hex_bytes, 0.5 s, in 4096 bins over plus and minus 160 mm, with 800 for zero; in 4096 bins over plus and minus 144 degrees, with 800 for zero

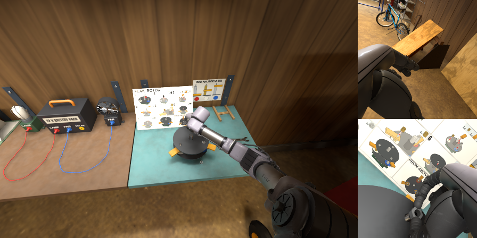R 68 717 649, 0 100 1, -27 -1 96, 5, tips 15 31 109, 22 57 109, 5 45 63, -12 43 56, -28 40 51. L -563 333 -273, -82 57 3, 3 0 100, 96, tips 15 12 123, 26 -105 124, 5 -106 125, -16 -106 122, -40 -102 103. Base. Head -58 45. Camera 854, 0 71 71, 100 0 0

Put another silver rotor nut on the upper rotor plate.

80780B880807802800FFF800800800800800800800800800800800800800800800800800800800800800000800800800800800800800800800800800800800800800800800800800800
